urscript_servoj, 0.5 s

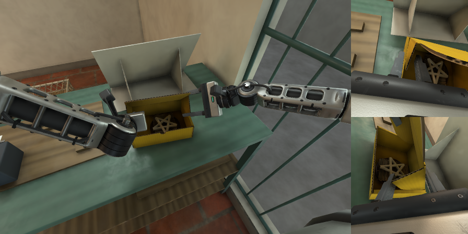R joints 60 59 -85 98 -43 23 57, 498 -131 946, 39 81 -43, 74 0 67, 61. L joints 98 16 -129 118 25 -78 127, 479 64 948, 81 1 -58, 2 -100 1, 24. Torso joints 460. Base. Head -12 49. Camera 116 -16 1330, 65 -14 -75, -21 -98 0
servoj([1.0499, 1.0232, -1.4764, 1.7053, -0.7455, 0.4032, 1.0004]) # right
rq_move(115) # right
servoj([1.7183, 0.2855, -2.2559, 2.0520, 0.4414, -1.3675, 2.2248]) # left
rq_move(199) # left
set_torso([0.460])
set_base([0.000, 0.000, 0.0000])
set_head([-0.2079, 0.8490])

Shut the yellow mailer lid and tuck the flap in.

servoj([1.0540, 1.0230, -1.4793, 1.7049, -0.7481, 0.4053, 1.0045]) # right
rq_move(137) # right
servoj([1.9561, 0.5563, -2.2181, 2.2442, 0.5392, -1.1546, 1.7344]) # left
set_torso([0.459])
set_base([0.000, 0.000, 0.0002])
